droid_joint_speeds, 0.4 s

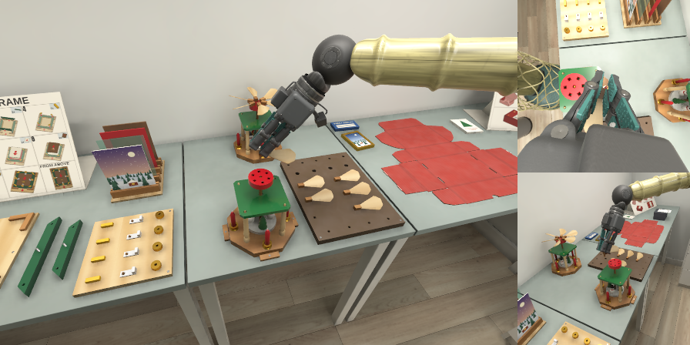R joints 118 35 75 111 -46 -53 -26, 617 90 236, -13 58 -80, 99 5 -13, 11. Torso joints 537. Camera 133 14 574, 74 13 -66, 17 -99 0

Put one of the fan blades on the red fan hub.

[0.45, 0.11, -0.22, 0.54, -0.55, 0.29, 0.86, 0.92, 0.002]
